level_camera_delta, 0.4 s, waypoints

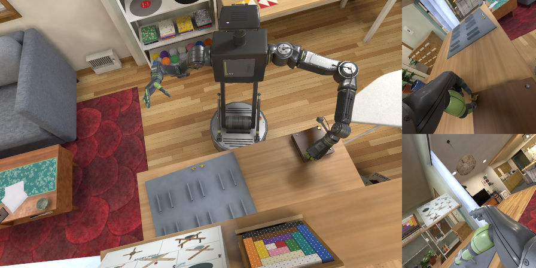R -355 1015 657, 54 8 -84, -78 -32 -54, 96, tips 15 -12 123, 21 106 124, 4 106 125, -13 107 122, -28 104 102. L 413 1293 421, 1 100 0, 84 -1 55, 10, tips 14 -28 125, 15 -64 125, 6 -44 75, -10 -40 66, -22 -39 60. Base. Camera 2226, -12 91 40, 99 14 0

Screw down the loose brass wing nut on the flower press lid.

R500500500 L498499500499432501490t502487497i502509498m500500497r500500498l501500498 B500500500
